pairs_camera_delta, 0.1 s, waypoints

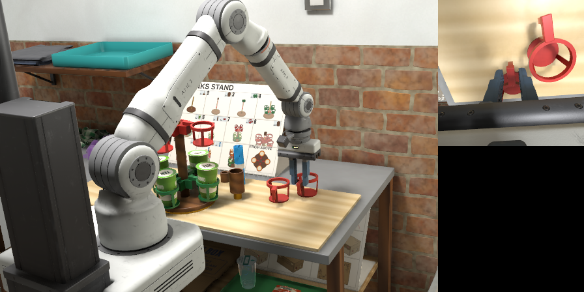R 229 97 1654, 8 94 32, -86 -10 50, 23. Camera 714, -8 -94 -32

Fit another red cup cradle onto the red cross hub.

position x=+0 y=+2 z=+1 rotation rx=+0.1 ry=+0.5 rz=+0.1 grip=-15
